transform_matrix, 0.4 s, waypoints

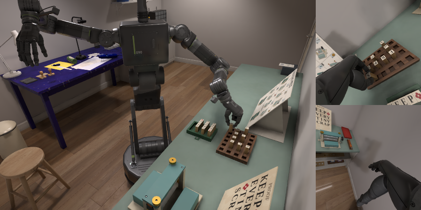R 394 -463 480, 0 0 -100, 100 0 0, 96, tips 15 -12 123, 21 106 124, 4 106 125, -13 107 122, -28 104 102. L 474 406 78, 0 0 -100, -67 -74 0, 3, tips 15 -33 124, 16 -59 125, 6 -44 68, -10 -40 60, -21 -40 54. Base. Camera 1251 -73 722, -85 10 -52, 13 99 -3
right matrix: -0.001 1.000 0.003 0.394 1.000 0.001 0.002 -0.463 0.002 0.003 -1.000 0.480; gripper: 0.096; thumb: 0.015 -0.012 0.123; index: 0.021 0.106 0.124; middle: 0.004 0.106 0.125; ring: -0.013 0.107 0.122; little: -0.028 0.104 0.102
left matrix: 0.742 -0.670 -0.003 0.474 -0.670 -0.742 -0.003 0.406 -0.001 0.004 -1.000 0.078; gripper: 0.003; thumb: 0.015 -0.033 0.124; index: 0.016 -0.059 0.125; middle: 0.006 -0.044 0.068; ring: -0.010 -0.040 0.060; little: -0.021 -0.040 0.054
base: 0.000 0.000 0.000

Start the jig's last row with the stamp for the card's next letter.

right matrix: -0.002 1.000 0.002 0.394 1.000 0.002 0.002 -0.463 0.002 0.002 -1.000 0.480
left matrix: 0.743 -0.670 -0.009 0.448 -0.670 -0.743 0.000 0.362 -0.006 0.006 -1.000 0.125; gripper: 0.000; thumb: 0.016 -0.045 0.120; index: 0.017 -0.047 0.122; middle: 0.007 -0.044 0.064; ring: -0.010 -0.041 0.057; little: -0.021 -0.041 0.051
